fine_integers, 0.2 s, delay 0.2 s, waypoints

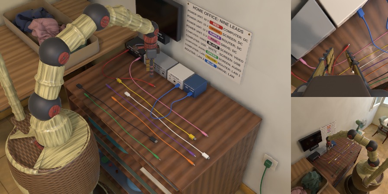R 696 88 784, 0 1 -100, -58 -81 0, 44. Base. Camera -301 -990 2063, 46 53 -71, 73 -68 -2
69603,8778,78431,-29864,9581,49,4438,0,0,0

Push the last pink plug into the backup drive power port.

67936,-1503,78360,-28772,12808,65,4438,41,62,1
